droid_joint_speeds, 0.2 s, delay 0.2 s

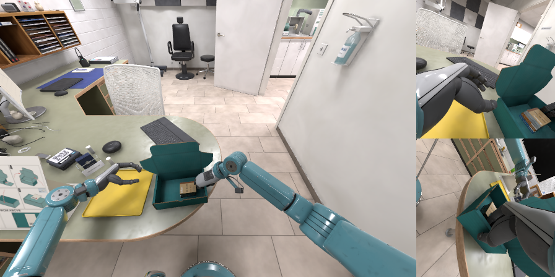R joints 40 14 -53 86 58 -63 -61, 444 20 791, 25 6 -97, -20 98 1, 3, tips 15 36 124, 20 54 124, 4 54 124. L joints 0 28 16 89 97 -57 -9, 457 305 857, 16 -87 -46, -99 -14 -9, 36, tips 15 -21 124, 21 -72 125, 4 -72 125. Torso joints 316. Base. Camera 144 0 1376, 72 1 -70, 1 -100 0

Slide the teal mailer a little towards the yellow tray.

[-0.01, 0.00, -0.01, 0.01, -0.01, 0.01, 0.01, 1.00, 0.000, 0.000, 0.000, 0.000, 0.000, 0.000, 0.000, 0.000, 0.000, 0.50, -0.16, -0.21, -0.53, 0.00, -0.03, -0.08, 0.63, 0.000, 0.000, 0.000, 0.000, 0.000, 0.000, 0.000, 0.000, 0.000, 0.000, 0.000, 0.000, 0.00]
